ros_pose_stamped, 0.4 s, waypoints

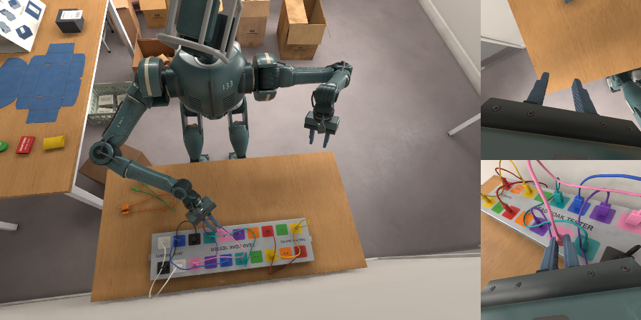R 574 -25 90, 63 52 -57, 64 -77 0, 11. L 315 397 256, 34 12 -93, -52 -80 -30, 42. Base. Camera 711 19 1045, -40 8 -91, 10 99 4
right_pose: {position: {x: 0.5743, y: -0.0246, z: 0.0902}, orientation: {x: -0.833, y: -0.302, z: -0.436, w: 0.156}}
right_gripper: {position: 0.0108}
left_pose: {position: {x: 0.3153, y: 0.3972, z: 0.2562}, orientation: {x: -0.937, y: 0.297, z: -0.148, w: 0.112}}
left_gripper: {position: 0.0416}
base: {forward: 0.0000, left: 0.0000, turn_left: 0.000}

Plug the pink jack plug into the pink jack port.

right_pose: {position: {x: 0.5767, y: -0.0209, z: 0.0902}, orientation: {x: -0.834, y: -0.302, z: -0.435, w: 0.155}}
right_gripper: {position: 0.0000}
left_pose: {position: {x: 0.3148, y: 0.3968, z: 0.2569}, orientation: {x: -0.936, y: 0.297, z: -0.149, w: 0.112}}
left_gripper: {position: 0.0425}
base: {forward: 0.0001, left: 0.0004, turn_left: 0.000}
